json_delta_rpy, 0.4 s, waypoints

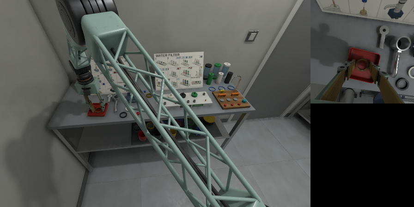R 792 546 30, -1 0 -100, 0 -100 0, 59. Camera 62 201 737, 72 -8 -69, -10 -99 0

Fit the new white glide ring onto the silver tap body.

{"arm": {"position": {"x": 0.0, "y": 0.0, "z": 10.0}, "rotation": {"roll": 0.1, "pitch": -0.1, "yaw": 0.0}, "grip": 0.37}}
